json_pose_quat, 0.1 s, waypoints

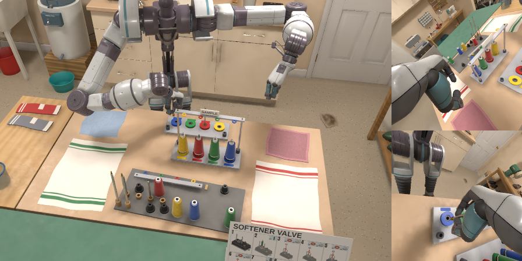R 333 6 106, 14 -3 -99, -65 75 -11, 0, tips 24 42 133, 28 67 136, 9 56 79. L 524 455 335, 0 0 -100, -77 64 0, 15, tips 24 -33 134, 26 -82 136, 8 -55 93. Base. Camera 1786 -71 1372, -71 9 -69, 12 99 1
{"right": {"position": [0.333, 0.006, 0.106], "rotation": [0.061, -0.351, 0.934, -0.037], "gripper": 0.000, "thumb": [0.024, 0.042, 0.133], "index": [0.028, 0.067, 0.136], "middle": [0.009, 0.056, 0.079]}, "left": {"position": [0.524, 0.455, 0.335], "rotation": [0.001, 0.424, -0.906, -0.002], "gripper": 0.015, "thumb": [0.024, -0.033, 0.134], "index": [0.026, -0.082, 0.136], "middle": [0.008, -0.055, 0.093]}, "base": [0.000, 0.000, 0.000]}

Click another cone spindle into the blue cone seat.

{"right": {"position": [0.319, 0.018, 0.070], "rotation": [0.062, -0.368, 0.927, -0.036], "thumb": [0.025, 0.048, 0.131], "index": [0.029, 0.063, 0.133]}, "left": {"position": [0.524, 0.454, 0.335], "rotation": [0.000, 0.424, -0.906, -0.001], "thumb": [0.024, -0.033, 0.133], "index": [0.025, -0.082, 0.135], "middle": [0.008, -0.055, 0.092]}, "base": [0.000, 0.001, 0.000]}
